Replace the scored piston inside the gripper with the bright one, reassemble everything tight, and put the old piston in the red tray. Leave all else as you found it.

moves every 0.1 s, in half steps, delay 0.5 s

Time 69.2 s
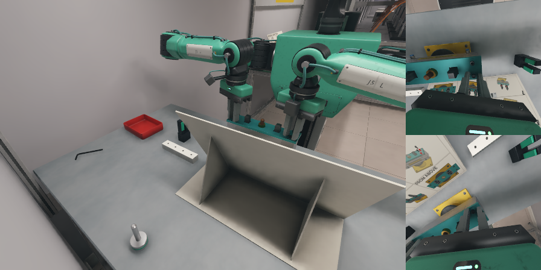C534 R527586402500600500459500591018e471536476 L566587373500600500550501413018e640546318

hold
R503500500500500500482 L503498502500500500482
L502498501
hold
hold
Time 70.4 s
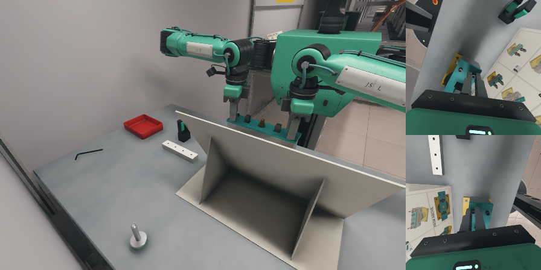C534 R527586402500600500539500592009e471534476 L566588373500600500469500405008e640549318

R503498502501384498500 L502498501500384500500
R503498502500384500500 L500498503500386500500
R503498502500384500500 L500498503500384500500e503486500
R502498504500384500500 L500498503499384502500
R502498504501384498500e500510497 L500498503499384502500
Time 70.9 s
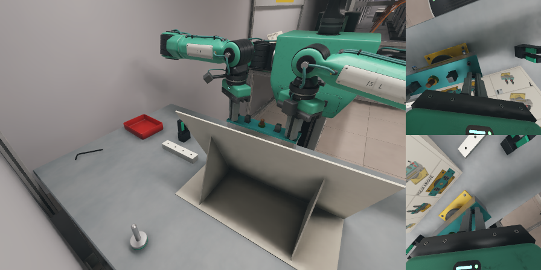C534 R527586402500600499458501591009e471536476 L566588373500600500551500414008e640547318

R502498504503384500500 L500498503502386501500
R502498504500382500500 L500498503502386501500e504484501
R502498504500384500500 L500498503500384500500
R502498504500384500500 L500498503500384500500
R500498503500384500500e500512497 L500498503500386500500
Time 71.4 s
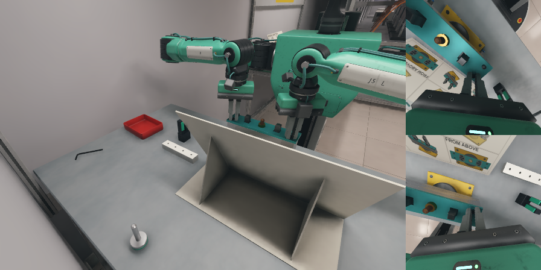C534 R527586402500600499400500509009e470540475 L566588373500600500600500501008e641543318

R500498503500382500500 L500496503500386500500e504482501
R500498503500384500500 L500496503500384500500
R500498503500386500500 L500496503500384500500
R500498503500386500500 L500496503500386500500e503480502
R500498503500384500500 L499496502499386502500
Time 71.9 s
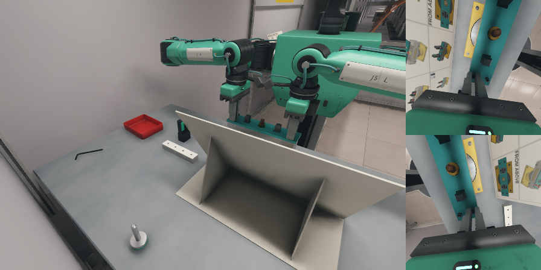C534 R527586402500600499442500418009e470543474 L566587373500600500549500587008e641539319

R500498503500386500500e501508496 L499496502499386502500
R502498501500386500500 L499496502500384503500
R502498501500384500500 L499496502502384501500
R502498501500384500500e501510496 L499496502500384500500e502476504
R502498501500384500500 L499496502500386500500
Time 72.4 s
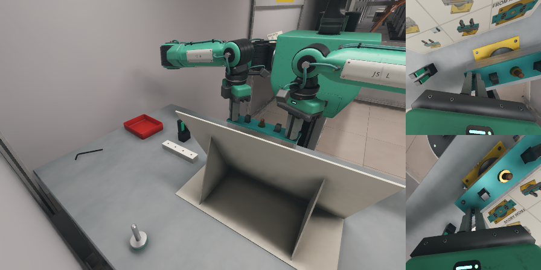C534 R527586402500600500543500410009e470546474 L566587373501600500449500586008e642534319

R502498501500392500500 L500496503499394502500
R502498501500430500500 L500496503499430502500
hold
hold
hold
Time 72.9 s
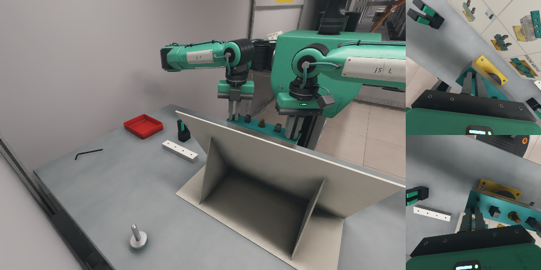C534 R527586402500600500600500491009e470549473 L566587373501600500400501499008e643529320

R502498501498500499510 L500496503502500501510
hold
R502498501500500500500 L502498501
hold
R503498500500524500500 L503500500499526502500
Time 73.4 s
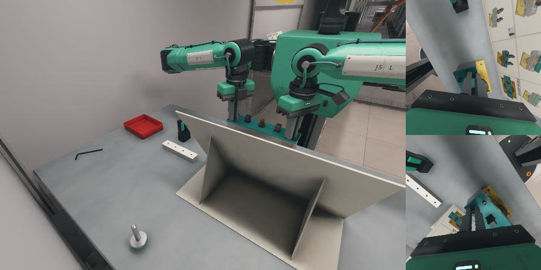C534 R527586402500600500595500532009e470550472 L566587373501600500409501459008e643526321

R504498501500570500500e500490500 L503500500499570502500e500512497
R503498502500604500500 L502498501500604500500
R502498501500614500500 L502498501500614500500
R502498501500614500500e500490503 L502500501500616500500
R502498501502616501500 L503500500498616499500e495520496
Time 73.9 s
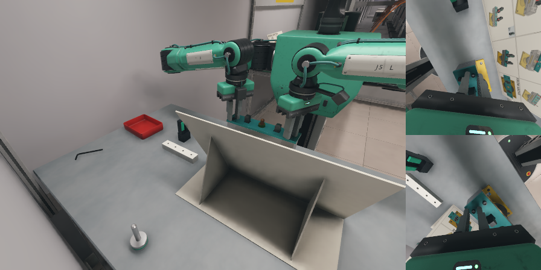C534 R527586402500600500595500531019e470551473 L566587373500600501408500460018e643526321

R502498501502616501500 L504498501497614500500
R503498500499614502500 L503498502499614502500
R502500501499614502500 L502500501500616500500e498522496
R502498501500616500500 L500498500500616500500
R502498501500616500500e500486503 L502498501500616500500
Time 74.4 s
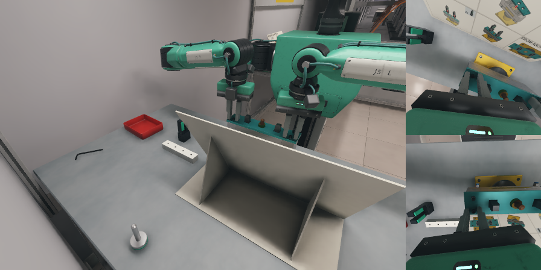C534 R527586402500600500581499442019e470548473 L566587373500600501414500551018e643531320

R502498501500616500500 L503500502500616500500
R504498501502614501500 L504500501498614499500e497516498
R503500502502614501500 L502498501497614500500
R502498501500616500500 L502498501499616502500
R502498501499616502500e500488503 L502500501500616500500e500518497
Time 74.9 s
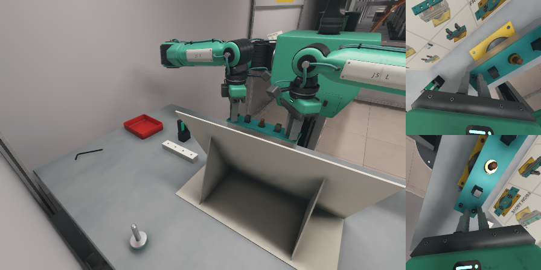C534 R527586402501600500490500400019e470545474 L566587373500600501501499600018e642536319

R502498501500614500500 L503500500500614500500
R504498501500614500500 L502498501500614500500
R503498500500614500500e502486501 L503500502500614500500e494514501
R502498501500616500500 L502498501499614502500
R502498501500616500500 L503498500499616502500
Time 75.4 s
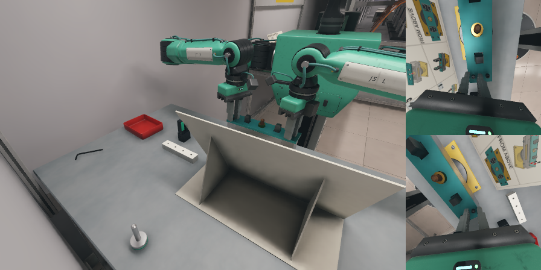C534 R527586402500600500409500459019e470542475 L566587373500600500587500549018e641541319

R502498501500614500500 L503498500500616500500
R502500501502614501500e503484500 L502500501500616500500e496512499
R502500501502616501500 L502500501500614500500
R503498500499616502500 L503498502499614502500
R504498501499614502500 L503498502499614502500
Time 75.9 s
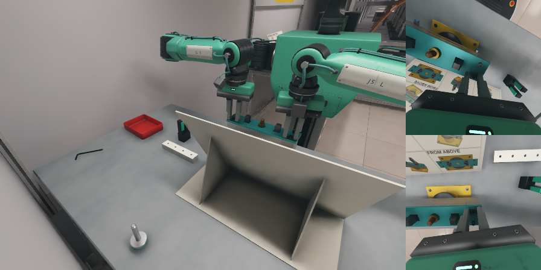C534 R527586402500600500419501558019e471538475 L566587373500600500586500450018e640544318

R502498501499590502500e502486501 L502500501500592500500e500508503
R502498501500546500500 L503500500500546500500
L503498500500512500500
hold
R502498501500500500481 L502498501500500500481
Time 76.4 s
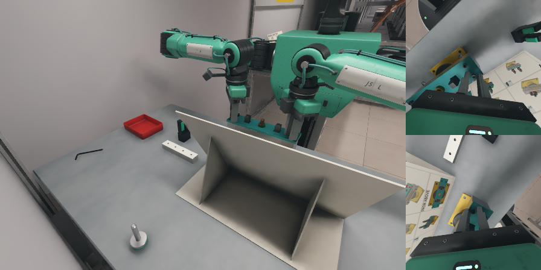C534 R527586402500600500510500600019e471535476 L566587373500600500500500400018e640548318

L502498501
hold
hold
hold
hold
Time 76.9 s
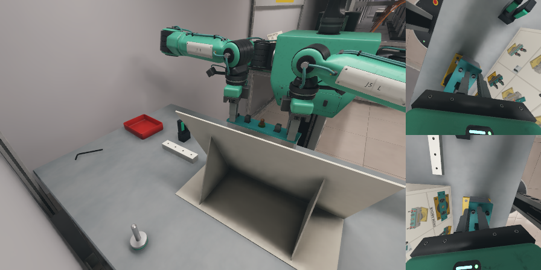C534 R527586402500600500539500592019e471533476 L566588373500600500469500405018e640549318

R503498502500454500500 L502498501500454500500
R503498502500406500500 L502498501500406500500
R503498502500386500500 L502498501500386500500
R503498502500384500500e498512496 L502498501500384500500e504486501
R503498502500384500500 L503498502500384500500
R503498502501384498500 L503498502500384500500
R503498502501384498500 L502498504500386500500
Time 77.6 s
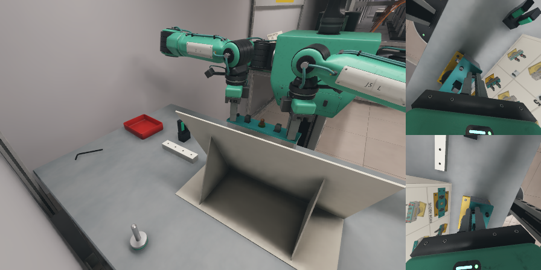C534 R527586402500600500519500598009e471534476 L566588373500600500490500400009e640548318

R503498502500384500500e498512496 L502498504500386500500e502486501
R502498504500384500500 L502498504500386500500
R502498504500384500500 L500498503500386500500
R502498504501386498500 L500498503500386500500
R502498504501386498500e500510497 L500498503500384500500e502484501
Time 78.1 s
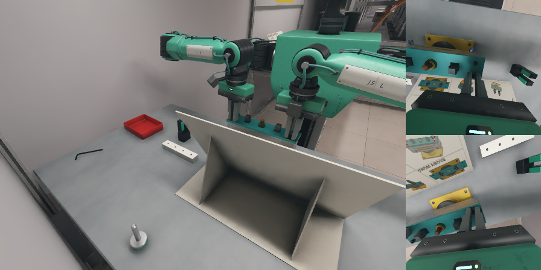C534 R527586402500600500424500565009e471538475 L566588373500600501582500442009e640545318

R502498504500384500500 L500498503500384500500
R502498504500384500500 L500498503500384500500
R500498503500384500500 L500498503500384500500e500482503
R500498503500386500500 L500498503500386500500
R500498503500386500500e501508496 L500498503502386501500
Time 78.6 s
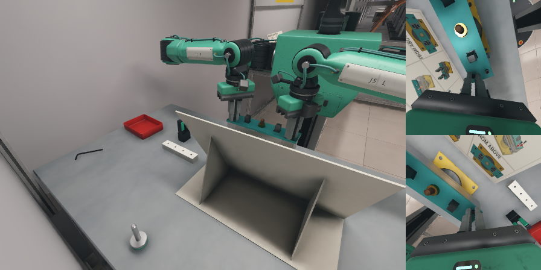C534 R527586402500600500406500467009e470542475 L566588373500600500591500541009e641542318

R500498503500386500500 L500498503502386501500
R500498503500384500500 L499498502500384500500
R500498503500384500500 L499498502500384500500e503478502
R500498503500384500500 L499498502499384502500
R502498501500384500500e500506497 L499498502499384502500
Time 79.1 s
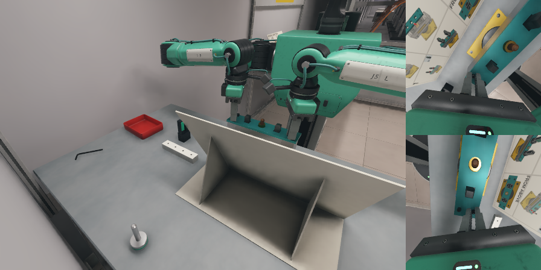C534 R527586402500600500481500402009e470545474 L566588373500600500510500600009e642537319

R502498501500386500500 L499498502500386500500
R502500501500386500500 L499498502502384501500e502480504
R502500501500386500500 L499498502500386503500
R502500501500392500500 L499498502499394502500
R502500501500432500500 L500498500500432500500
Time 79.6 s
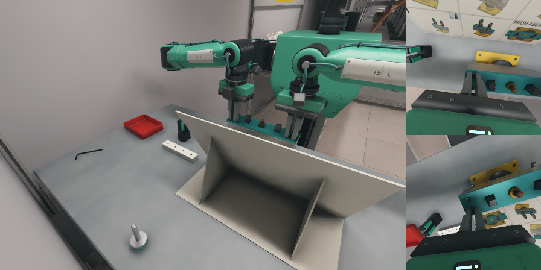C534 R527586402500600500576500435009e470548473 L566587373500600500419500558009e642532320

R502500501500474500500
hold
L502498501499500502500
hold
hold
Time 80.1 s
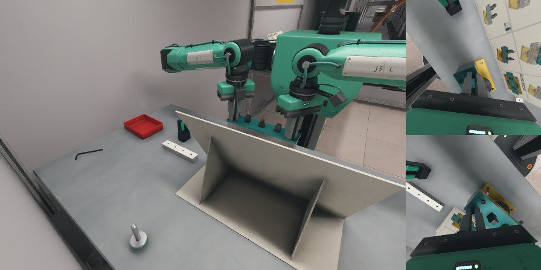C534 R527586402500600500596500528009e470550473 L566587373501600500407501464009e643527321

R502500501500500500510 L502498501500500500510
R502500501500500500509
hold
hold
R504498501500508500500 L502500501500508500500
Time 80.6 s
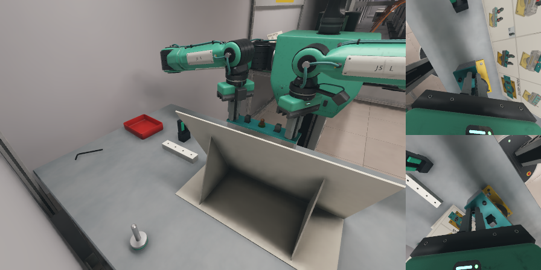C534 R527586402500600500595500532009e470550472 L566587373500600500409500459009e643526321

R503498500500546500500 L502500501500548500500e500508497
R502498501500588500500 L502498501500590500500
R502498501500610500500e499488504 L502498501500610500500
R502498501500614500500 L502498501500614500500
R503496500499616502500 L503500500500616500500e498522496
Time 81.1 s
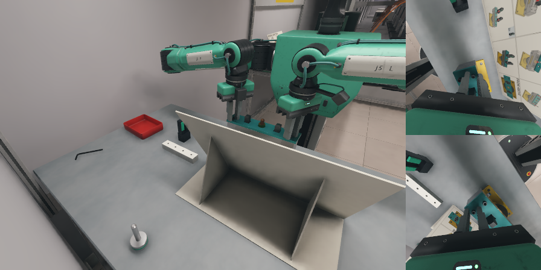C534 R527586402500600500595500532018e470550473 L566587373500600500409500459019e643526321

R503498502499616502500 L503500500499616502500
R503498502500616500500e502486501 L503498502499614502500
R502498501500614500500 L503498502500614500500
R503498500500614500500 L502498501500614500500
R502498501502614501500 L502500501498614499500e494518498
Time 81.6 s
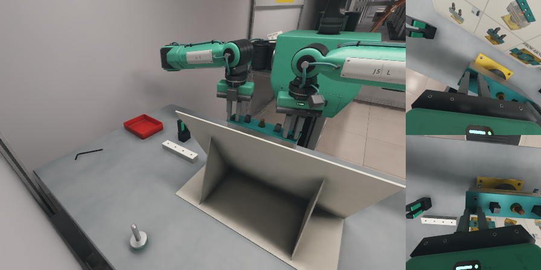C534 R527586402500600500587500451018e470548473 L566587373500600500409500541019e642531320

R502498501502616501500 L502498501498616499500
R502498501500614500500e502486501 L502500501500616500500
R502498501499614502500 L503500500500616500500
R503498500499616502500 L503498500499614502500e498516499
R503498500500616500500 L503498502499616502500
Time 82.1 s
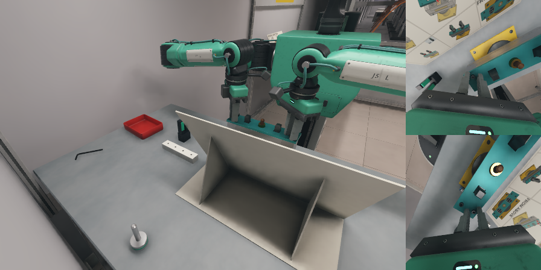C534 R527586402500600500501500400018e470546474 L566587373500600501490499599019e642536319

R502498501500616500500e502488501 L502498501500614500500e498512499
R502498501500614500500 L502500501500614500500
R503498502500616500500 L502500501500616500500
R503498502500614500500e502486501 L504498501499616502500
R502498501500614500500 L503498500499614502500
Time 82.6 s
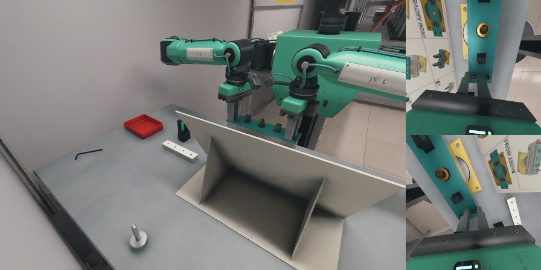C534 R527586402500600499414500450018e470542474 L566588373500600500581500558019e641541319

R502498501500616500500 L502498501500616500500e497508500
R502500501500616500500 L502500501500616500500
R502498501500614500500e504486498 L502498501499614502500
R503498500499614502500 L504498501499614502500
R503498500499616502500 L503498502500616500500
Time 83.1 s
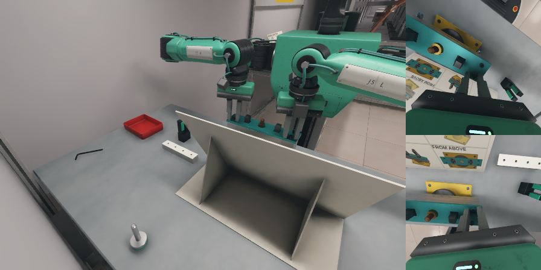C534 R527586402500600500413500549018e471539475 L566587373500600500591500459019e640545318

R503498502500608500500e504488498 L502500501500608500500
R502498501500568500500 L500498500500568500500
R502498501500526500500
L502498501500504500500
R502498501500500500482 L502500501499500502481
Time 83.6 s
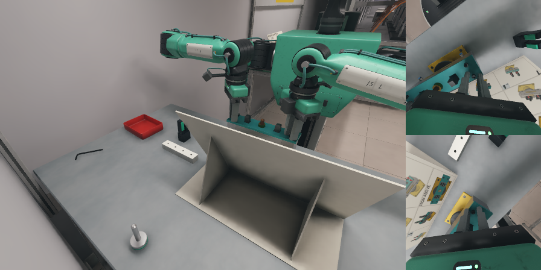C534 R527586402500600500499500600018e471535476 L566587373500600500510500400019e640547318

hold
L504498501500500500500
hold
hold
hold
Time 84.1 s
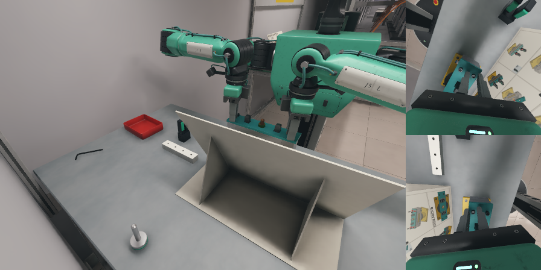C534 R527586402500600500540500592018e471534476 L566587373500600501469501405019e639549318

R503498502500454500500 L504498501500452500500e503492500
R503498502500406500500 L504498501500406500500
R503498502500386500500e498514496 L503498502500386500500
R503498502500386500500 L503498502500386500500
R503498502500386500500 L503498502500384500500
R503498502500384500500e499514494 L503498502501384498500e503486500
R503498502501384498500 L502498504502384501500
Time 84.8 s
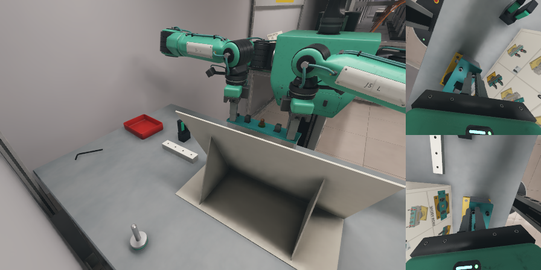C534 R527586402500600500528500596009e471534476 L566587373500600500481500402009e640549318

R503498502501384498500 L502498504502384501500
R503498502500386500500 L502498504500384500500
R502498504500384500500e500510497 L502498504500384500500e503484500
R502498504500384500500 L501498506502384501500
R502498504500384500500 L501498506502384501500
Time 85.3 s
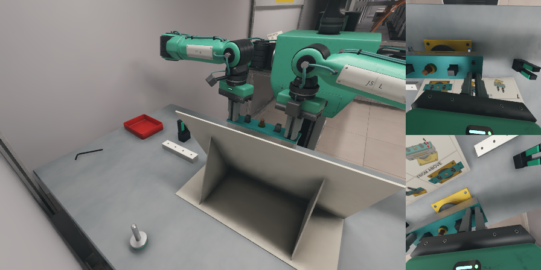C534 R527586402500600499432500573009e471538475 L566587373500600500574500433009e640546318

R502498504501386498500 L499498504502386501500e502488501
R502498504501386498500 L499498504502386501500
R500498503500384500500e500508497 L499498504502384501500
R500498503500384500500 L499498504502384501500
R500498503500386500500 L498500503502384501500e503480502
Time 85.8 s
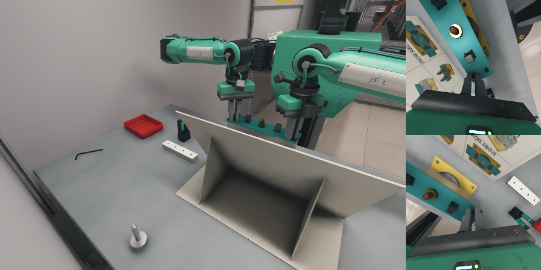C534 R527586402500600499403500477009e470541475 L566587372500600500595500532009e641542318

R500498503500386500500 L498500503502384501500
R500498503500384500500 L498500503500384500500
R500498503500384500500e501510496 L499500502500386500500
R500498503500386500500 L499500502502386501500
R502496501500386500500 L499500502500384503500e505478504
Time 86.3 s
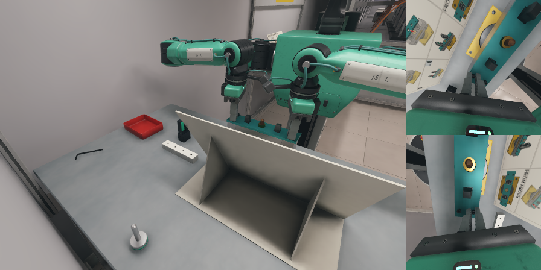C534 R527586402500600500472500404009e470544474 L567587373500600500520500598009e642538319

R502496501500386500500 L499500502499384502500
R502496501500384500500e500510497 L500500500500384500500
R502496501501384498500 L500500500500386500500
R502496501501394498500 L500500500500394500500
R502496501500432500500 L500500500499432502500
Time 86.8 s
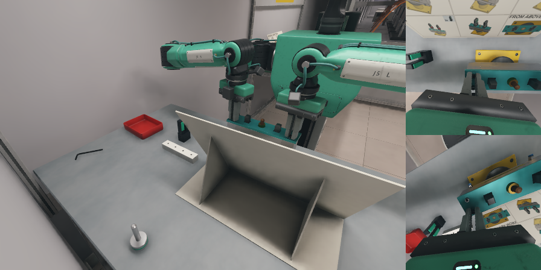C534 R527586402500600500569500427009e470547473 L566587373500600501425500566009e642533319

L500500500499472502500
R502498501500496500500
hold
R502498501500500500510 L500500500500502500510
R502498501500500500509 L500500500500502500509
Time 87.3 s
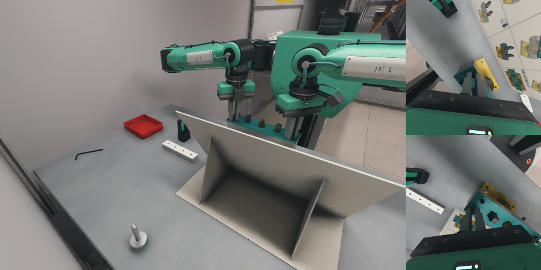C534 R527586402500600500598500521009e470550472 L566587373501600501404501471009e643527321

hold
hold
R504498501500508500500 L504498501499508502500
R504498501500546500500e500490500 L504498501499546502500e501502498
R503498500500588500500 L503498502500588500500
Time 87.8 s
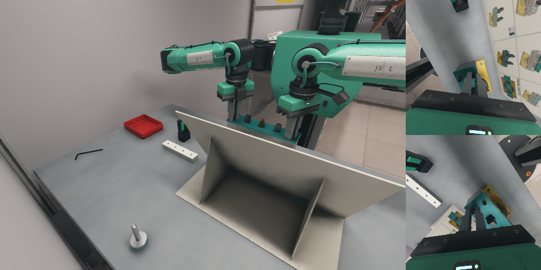C534 R527586402500600500595500532019e470551472 L566587373500600500409501459012e643527321

R502498501499610502500 L502498501500610500500
R502498501499616502500 L502498501500614500500
R502498501500616500500e500486503 L503498500500614500500
R502498501500614500500 L502498501500616500500
R502498501500614500500 L502500501500616500500e497518498
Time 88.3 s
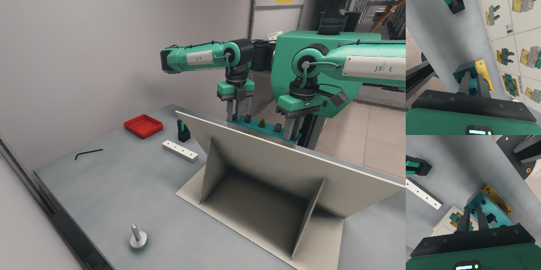C534 R527586402500600500598500520018e470550472 L566588373500600500404500472018e643527321

R504498501500616500500 L502500501499616502500
R502498501502614501500e501488498 L502498501497614500500
R502498501502614501500 L504498501498614499500
R502498501500616500500 L502498501500614500500
R502500501499616502500e502488501 L502500501500616500500e497518498
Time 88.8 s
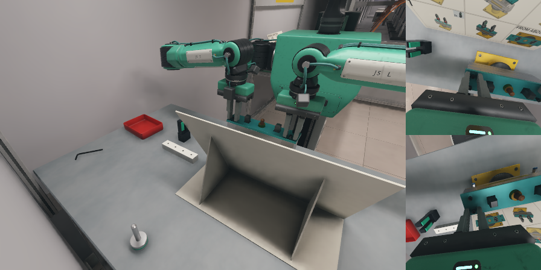C534 R527586402500600500568500426018e470547474 L566587373500600501426500567018e642533319

R502500501499616502500 L502500501500616500500
R504498501500614500500 L502498501499616502500
R502498501500614500500e502486501 L503500500499614502500
R502498501500616500500 L503498500500616500500e498514499
R502498501500616500500 L503498502498616499500
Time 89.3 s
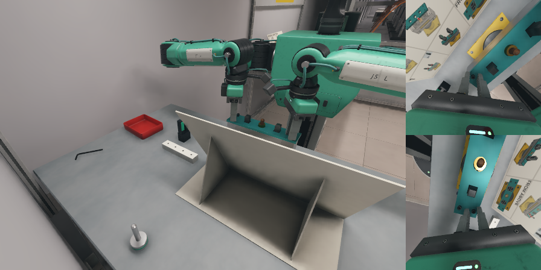C534 R527586402500600500470500405018e470545474 L566587373500600501521499598018e642538319

R503498502500616500500 L503498502499614502500
R502498501500616500500 L502500501499614502500e497512500
R503498500500614500500 L503498500500614500500
R503498500500614500500e503484500 L502498501500616500500
R502498501500616500500 L502500501500616500500
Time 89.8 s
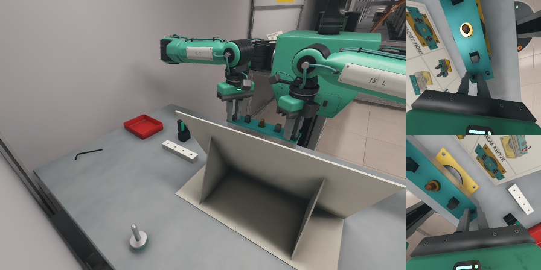C534 R527586402500600500402500478018e470541475 L566588373500600501595500530018e641542318

R502498501500616500500 L503500500499616502500
R502498501500614500500 L502498501499614502500e501510498
R502500501500614500500 L502498501500614500500
R503500502500608503500e502482501 L502498501500608500500
R503498502499568502500 L503500502500568500500
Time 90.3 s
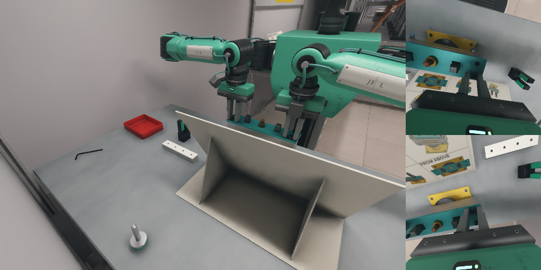C534 R527586402500600500432500574018e471538475 L566587373500600501574500433018e640546318

R503496500500526500500 L504498501500526500500
hold
R502498501500500500482 L500498500500500500482
hold
hold
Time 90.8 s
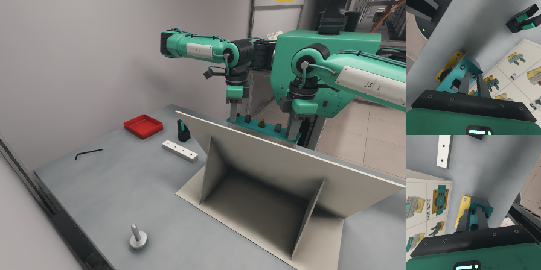C534 R527587402500600500529500596018e471534476 L566588373500600501480501402018e639549318

hold
hold
hold
R503498502500452500500 L503498502499454502500
R503498502500406500500 L503498502499406502500
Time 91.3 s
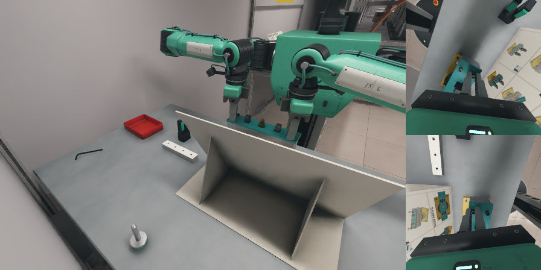C534 R527586402500600500540500592009e471533476 L566588373500600501469501405009e639549318

R503498502500386500500 L503498502500386500500e503488500
R503498502500386500500 L503498502500386500500
R503498502500386500500e499512494 L503498502500386500500
R503498502501386498500 L503498502500386500500
R503498502501384498500 L502496504502384501500e502486501
R503498502500384500500 L502496504502384501500
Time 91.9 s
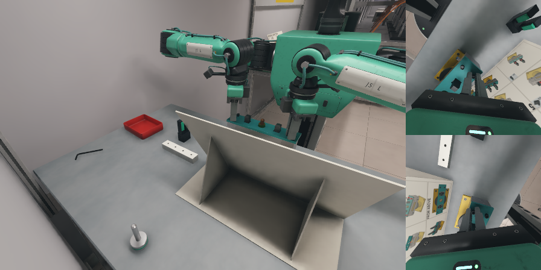C534 R527586402500600500508500600009e471535476 L566588373500600500501500400008e640549318

R502498504500386500500e500510497 L502496504502386501500
R502496504500384500500 L502496504503386500500
R502496504500384500500 L502496504503384500500e500482503
R502496504500384500500 L501496506500384500500
R502496504500386500500 L499496504500384500500
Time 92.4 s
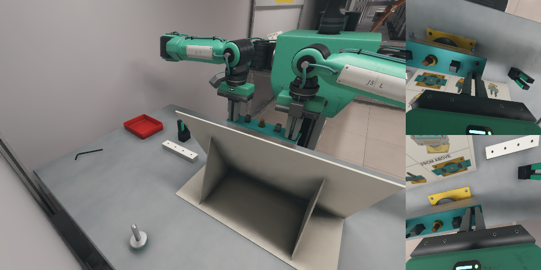C534 R527586402500600500418500557009e471539475 L566587373500600500587500451008e640545318

R502496504502386501500 L499496504500386500500
R500496503502384501500e499508494 L499496504502384501500e504484501
R500496503501384498500 L499496504502384501500
R500496503500384500500 L498496503502384501500
R500496503500384500500 L498496503500386500500
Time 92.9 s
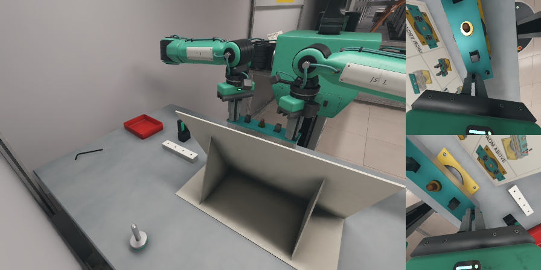C534 R527586402500600499410500457009e470542475 L566587373500600500586500551008e641541318

R500496503500384500500e500508497 L499496502500384500500e503478502
R500496503500386500500 L499496502502386501500
R502498501500386500500 L499496502500386503500
R500500500500384500500 L499498502499384502500
R500498500500384500500e500510497 L499496502500384500500e502476504
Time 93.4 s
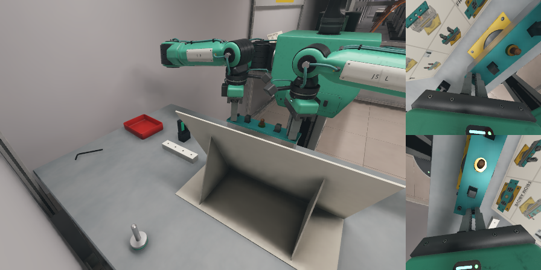C534 R527586402500600500492500400009e470545474 L566587373500600500499500600008e642537319

R502498501500386500500 L500496500500384500500
R502498501500386500500 L500496500502384501500
R502498501501392498500 L502500501502392501500
R502498501500430500500e500502500 L502498501500432500500
Le496490505
